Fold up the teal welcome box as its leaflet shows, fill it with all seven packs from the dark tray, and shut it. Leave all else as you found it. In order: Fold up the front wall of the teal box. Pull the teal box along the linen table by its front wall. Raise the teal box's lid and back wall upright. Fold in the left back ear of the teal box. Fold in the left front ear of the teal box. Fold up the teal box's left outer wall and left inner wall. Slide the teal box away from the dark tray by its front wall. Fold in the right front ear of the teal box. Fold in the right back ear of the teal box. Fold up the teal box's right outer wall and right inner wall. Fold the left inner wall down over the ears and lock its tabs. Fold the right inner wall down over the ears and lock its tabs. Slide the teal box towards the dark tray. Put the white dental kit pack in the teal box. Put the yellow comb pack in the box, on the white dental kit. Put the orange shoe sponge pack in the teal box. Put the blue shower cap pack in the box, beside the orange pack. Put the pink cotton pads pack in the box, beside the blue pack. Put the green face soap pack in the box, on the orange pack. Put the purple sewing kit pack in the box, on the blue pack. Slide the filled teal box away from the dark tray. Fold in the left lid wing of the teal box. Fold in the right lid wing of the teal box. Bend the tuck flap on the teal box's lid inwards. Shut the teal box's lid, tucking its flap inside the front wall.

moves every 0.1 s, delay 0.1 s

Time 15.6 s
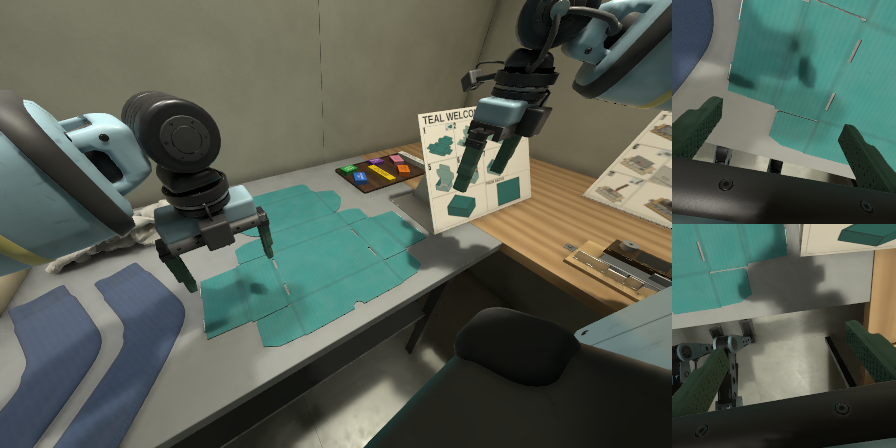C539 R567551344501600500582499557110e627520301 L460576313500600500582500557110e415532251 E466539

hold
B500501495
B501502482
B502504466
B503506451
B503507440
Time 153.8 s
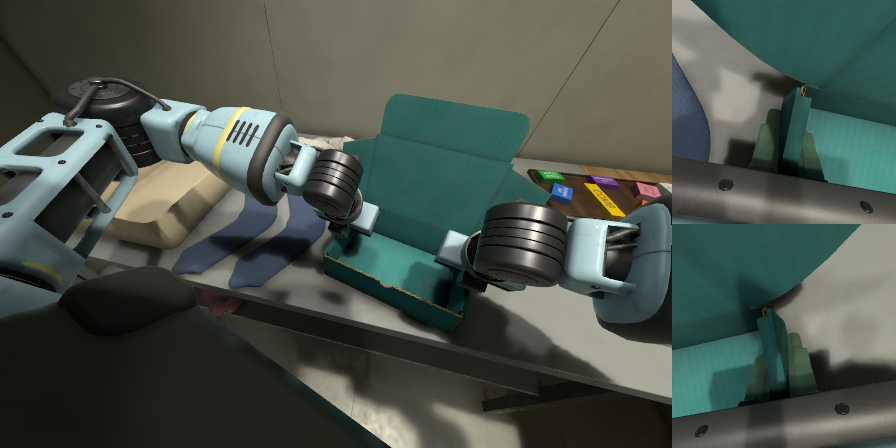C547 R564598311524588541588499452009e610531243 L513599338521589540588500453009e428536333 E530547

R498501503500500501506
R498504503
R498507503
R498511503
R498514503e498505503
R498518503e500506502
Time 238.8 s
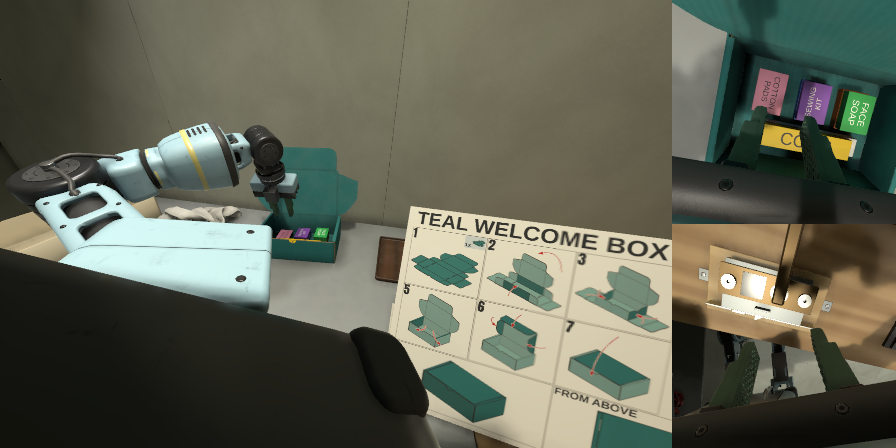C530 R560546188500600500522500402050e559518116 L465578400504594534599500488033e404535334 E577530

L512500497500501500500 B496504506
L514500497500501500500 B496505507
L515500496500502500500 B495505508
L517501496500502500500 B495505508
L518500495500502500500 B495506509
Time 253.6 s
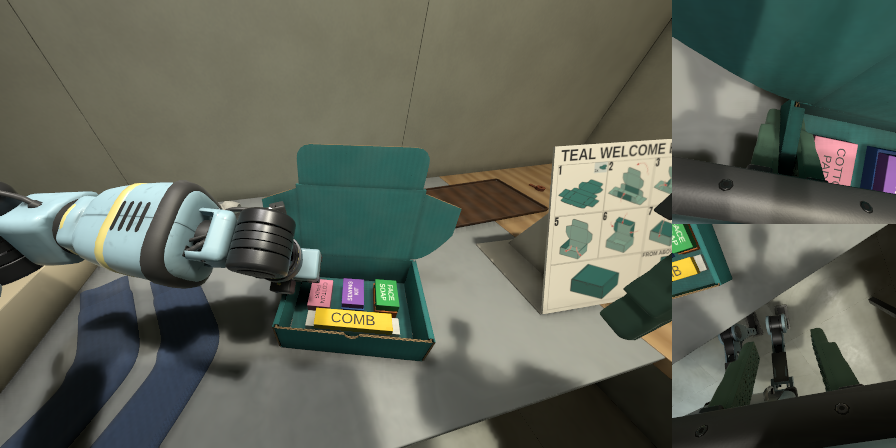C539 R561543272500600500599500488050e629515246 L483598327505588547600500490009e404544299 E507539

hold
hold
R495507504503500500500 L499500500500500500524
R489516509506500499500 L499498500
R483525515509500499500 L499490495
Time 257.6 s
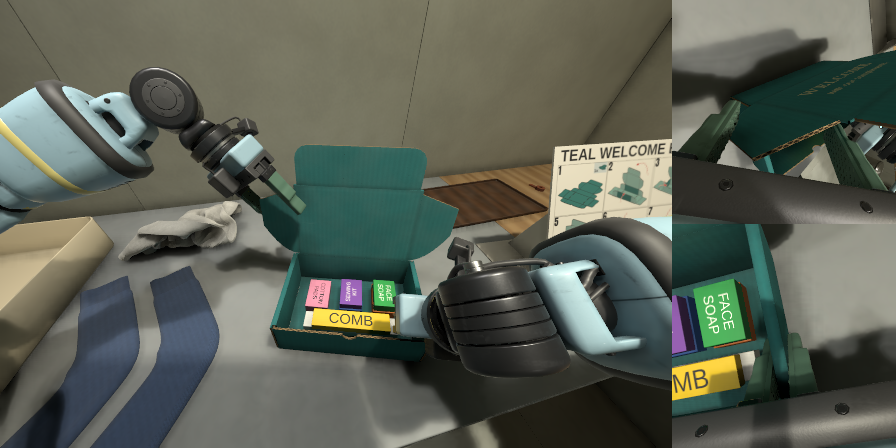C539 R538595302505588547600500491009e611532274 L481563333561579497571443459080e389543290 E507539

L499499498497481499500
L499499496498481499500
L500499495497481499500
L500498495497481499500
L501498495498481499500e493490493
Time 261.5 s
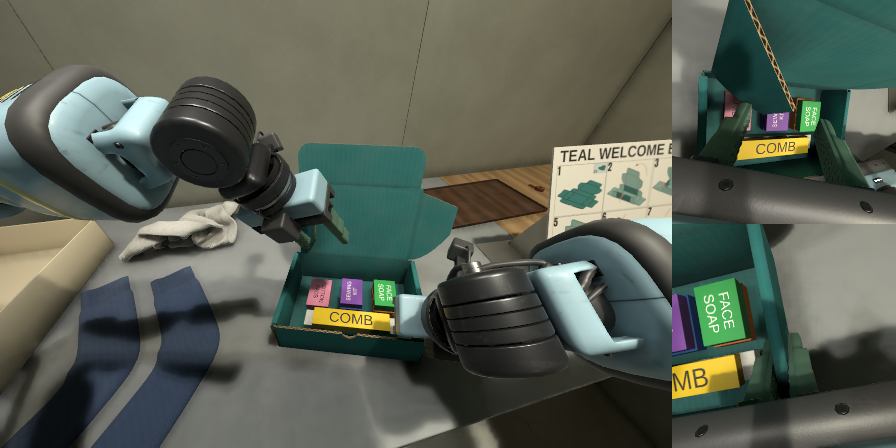C539 R538596302505588547600500491009e610532274 L495566317543587524590461480060e396531293 E507539

R500499499 L480508463499499503500e481496487
R500491495 L484513468504497507500e491493493
R500482491 L486515479507496511500e505490500
R500473486 L488517487509495514500e514489506
R500468484499499500540 L490516492510494514473
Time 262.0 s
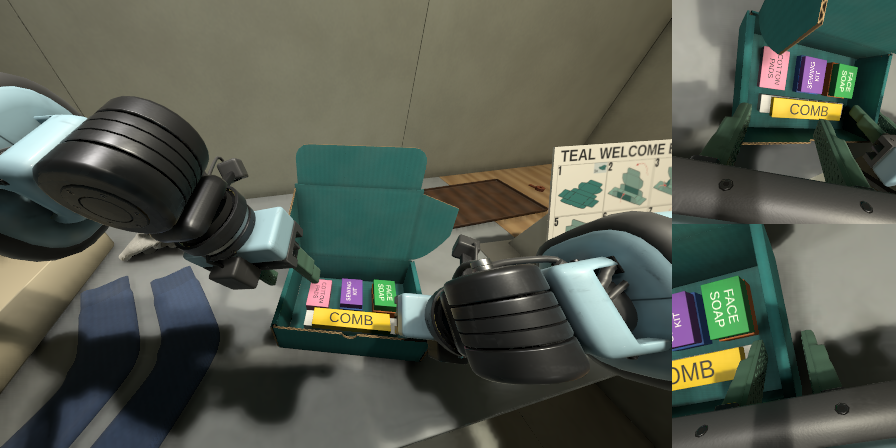C539 R537591300504588547600500490033e611529273 L487570303533590528594471483060e392528290 E507539

R504466489498496503540 L491516493510494514500
R508468497496492506540 L491518495509494514500
R513472505495490509527 L494523501507496511500
R515476510494489510500 L497528508505497507500
R515478512494488510500 L499531513
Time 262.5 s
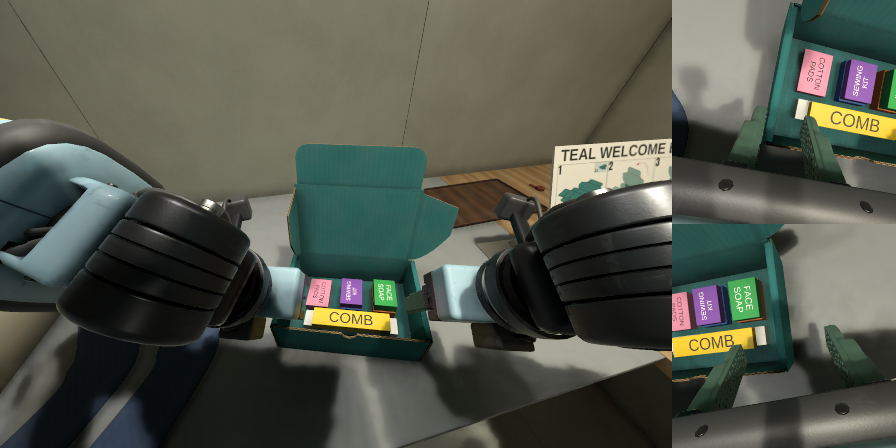C539 R541573297489590541599511502080e624526260 L481582301506589546599498490033e405526297 E507539

R515478512494488511500 L500530515501500501500
R515477512494488511500 L501525513e502512503
R515477512494487510500e512506484 L501518509500500500474e501507503
R514478515494487510500e507504491 L501509505e500506501
R512479519494488511500
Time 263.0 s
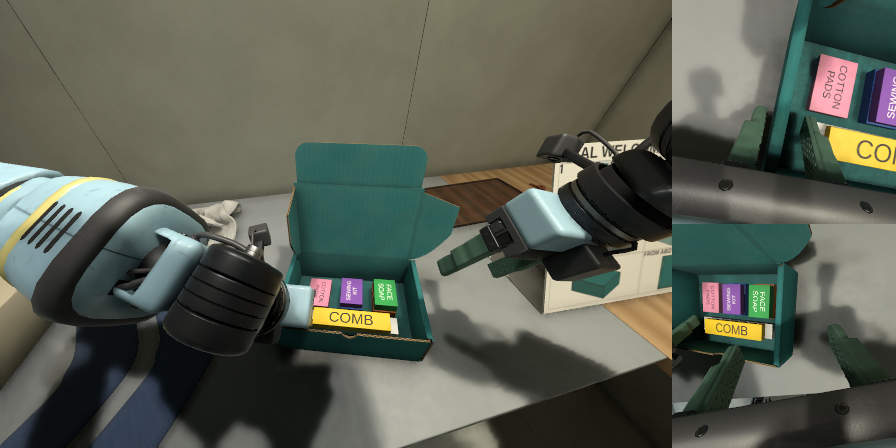C539 R549560303464590525592531522080e633530250 L482595307504588547600500491021e406533298 E507539

R508482526495488511500
R505484533495488511500
R501486538496489510500
R498489538497490509500 L500500500500500500497
R497493530498493506500e482499521
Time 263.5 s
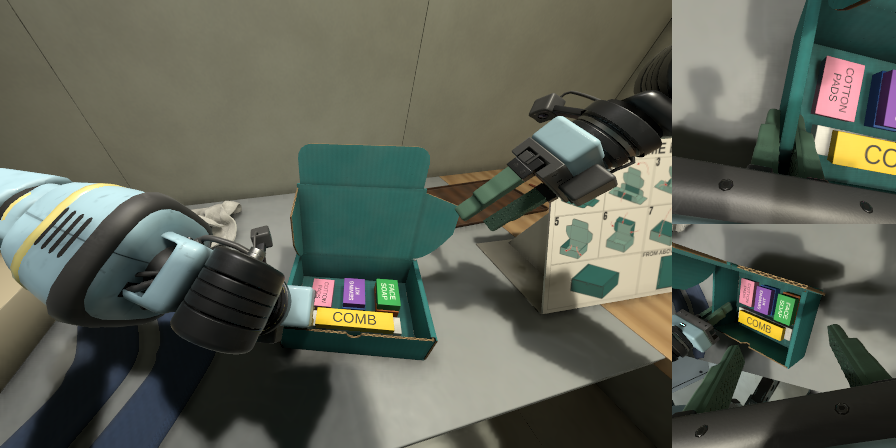C539 R553552320443582506578551537080e626534260 L482595307504588547600500491009e406533298 E507539

R498496520499496504500
R500497509500498502500
hold
hold
hold
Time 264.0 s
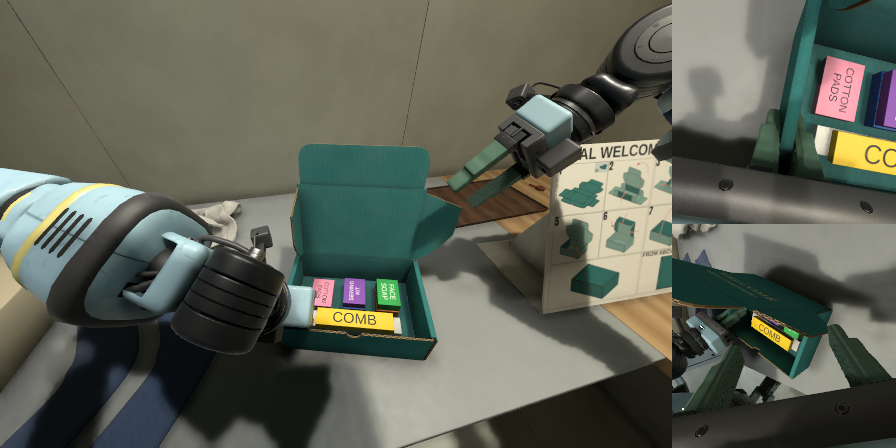C539 R552550327438579501572556541080e623533264 L482595307504588547600500491009e406533298 E507539

R494509501
R487519501
R482526501
R482527501499501500500
R486522501498506500500
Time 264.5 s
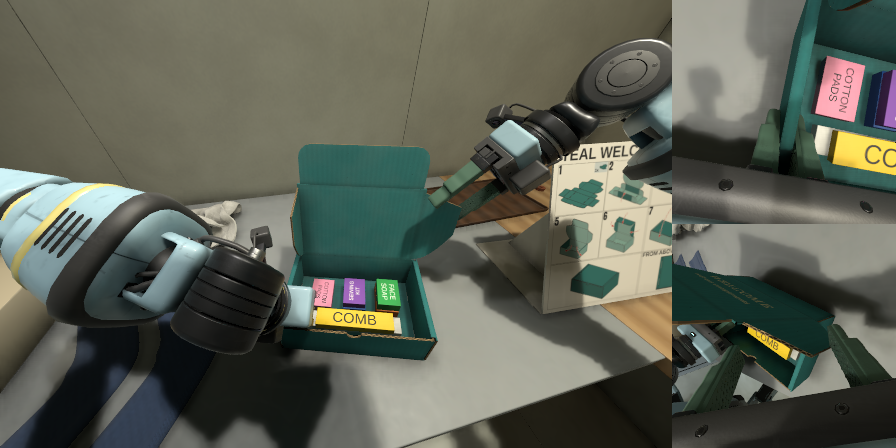C539 R546558327438579501572556540080e622536265 L482595307504588547600500491009e406533298 E507539

R491514501498511501500
R496505500497515501500
R500502499496518501480e508495491
R501499498497519501500
R500498496497519501500
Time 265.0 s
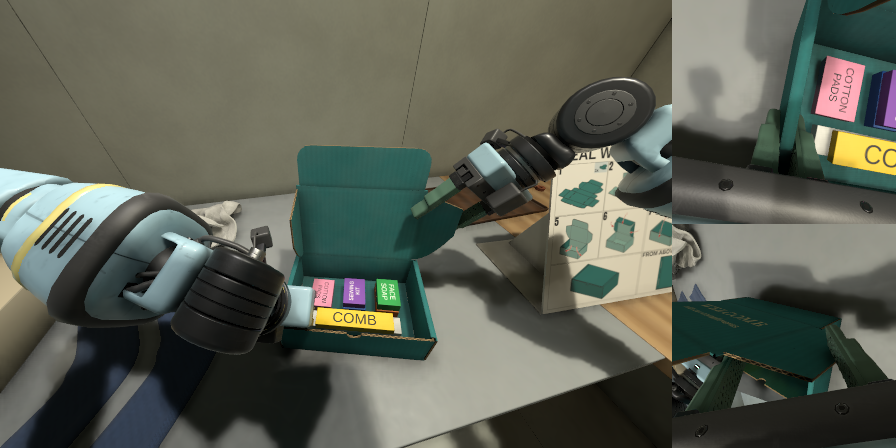C539 R543564327439578514580559515062e625537262 L482595307504588547600500491009e406533298 E507539

R499499495497519501500
R499499495497519501500
R498499495498519501500e507490489
R497499494499518501500
R492500490500514499500
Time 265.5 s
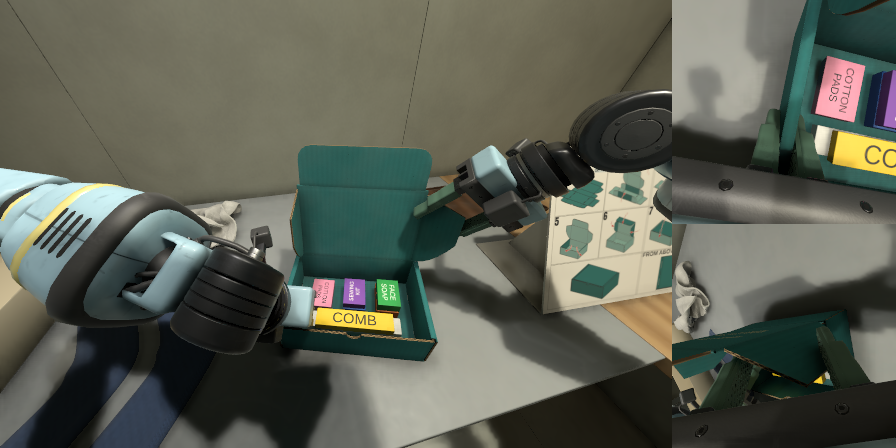C539 R542563324446578532578560485060e629533257 L482595307505588547600500491009e406533298 E507539

R486501486502509496500
R478503484504501492500
R472504485505494490500
R468506490506490490500
R468507496507489490500e475488522
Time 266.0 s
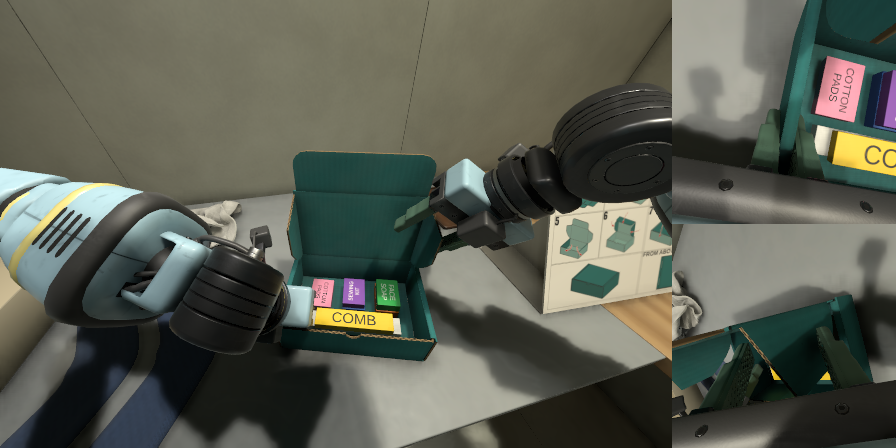C539 R531564318458582539586550490060e623527262 L482595307504588547600500491009e406533298 E507539

R470507505508489490500e473488522
R473506513509490491500
R481505518507493494500
R489503521506496497500
R495503521507498499500
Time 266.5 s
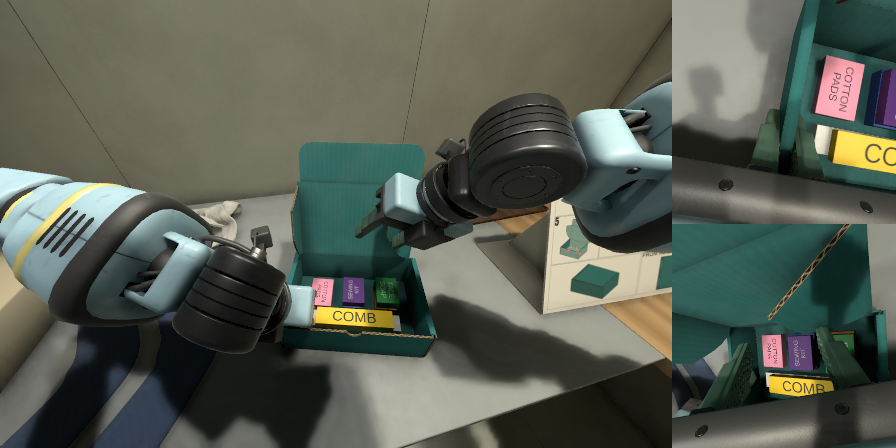C539 R520567323463582543592537508060e613524270 L482595307504588547600500492009e406533299 E507539

R497503517507499499500
R499502510
R500501504502499500500
R500500501
hold
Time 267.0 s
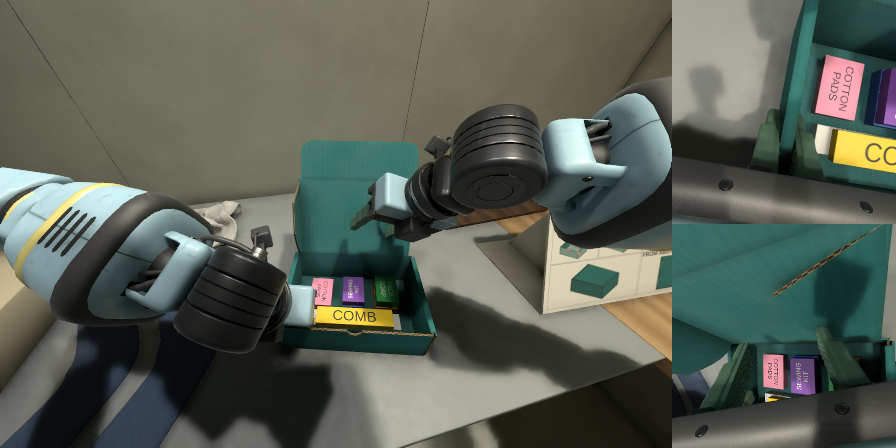C539 R519568329463579549593535512060e610525273 L482595307503588547600500492009e406533299 E507539

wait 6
L500500500500501500504
hold
hold
R500500499500500500500
R501499490497500500500
R503497479493500500500
R510496474489500501500e511495490
R516495473487500501500 L500500499500501500524
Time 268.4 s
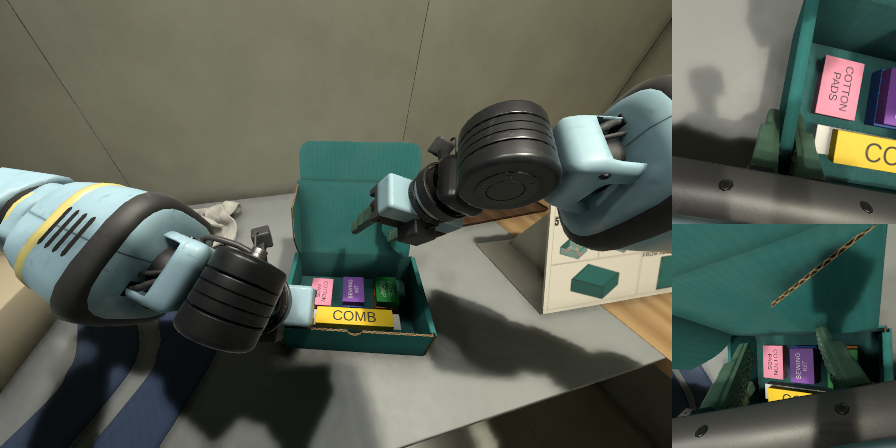C539 R520567323463582543593537509060e613524270 L482595307504588547600500492009e406533299 E507539

R521495473486500501500
R520493472488500501500 L500498499
R514491471495501498500 L500490495
R506489472503503494500 L499480490
R498486482508505491500e493474495 L498471484
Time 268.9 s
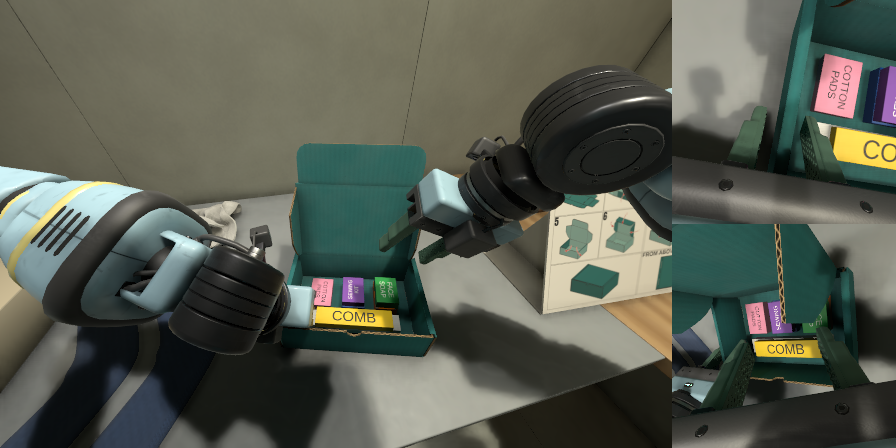C539 R529563308464588530593537502060e619521263 L481592305504588547600500491033e406530298 E507539

R493485494511506490500e482471502 L497467482500499499540
R492484500512507489500e476477509 L497473485497495497540
R492484502511507488480e474483513 L496481490493490495536
R492485503511506489500e473488514 L495488495491487494500
R493487502510506491500e476492513 L495492496491486493500
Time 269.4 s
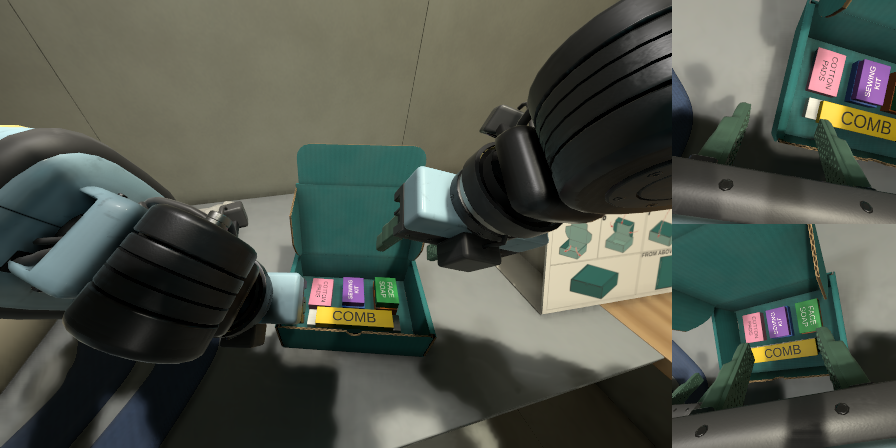C539 R525554306487585551598518496052e607510267 L480579298504591542600494501075e403524295 E507539

R496491501506504495500e485496508 L495494497491486492500
R499497500502501498500 L495495497492487493500
R500500500 L498497498495492496500
hold
L500500500
